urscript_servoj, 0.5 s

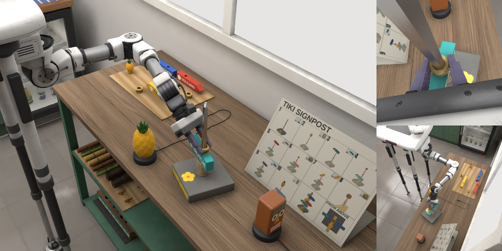R joints -1 90 90 108 116 49 -36, 559 -546 158, 13 -72 -68, -99 -17 -1, 32. Torso joints 671. Base. Camera -100 -1319 1035, 48 63 -61, 80 -60 1
servoj([-0.0143, 1.5673, 1.5713, 1.8769, 2.0291, 0.8572, -0.6307])
rq_move(180)
set_torso([0.671])
set_base([0.000, 0.000, 0.0000])

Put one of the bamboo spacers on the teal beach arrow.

servoj([-0.0126, 1.5691, 1.5721, 1.8758, 2.0250, 0.8613, -0.6288])
rq_move(126)
set_base([0.000, 0.000, 0.0001])
